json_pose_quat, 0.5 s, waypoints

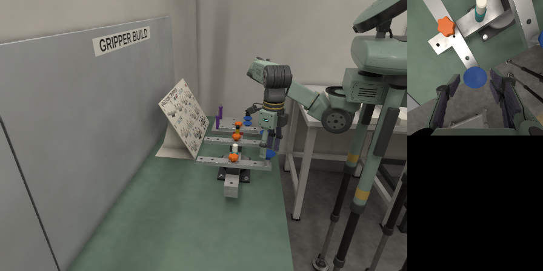R 456 304 200, 0 0 -100, -34 -94 0, 62. Base. Camera 389 1102 644, 31 -84 -45, -94 -35 -1
{"arm": {"position": [0.456, 0.304, 0.200], "rotation": [0.001, -0.985, 0.174, 0.002], "gripper": 0.062}, "base": [0.000, 0.000, 0.000]}

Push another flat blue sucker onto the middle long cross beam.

{"arm": {"position": [0.483, 0.225, 0.235], "rotation": [0.000, -0.985, 0.174, -0.002], "gripper": 0.066}}
